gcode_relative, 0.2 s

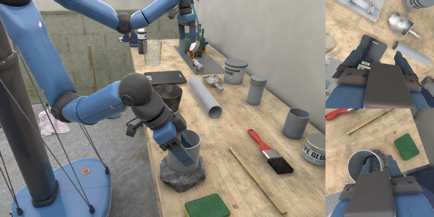R 524 -558 110, 56 -9 -83, -18 -98 -2, 46. L 717 170 222, 15 -1 -99, 27 -96 5, 94. Camera 377 -1004 521, 15 85 -51, 98 -17 1

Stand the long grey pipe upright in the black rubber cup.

T1 G91 G1 X-1.6 Y1.2 Z9.4
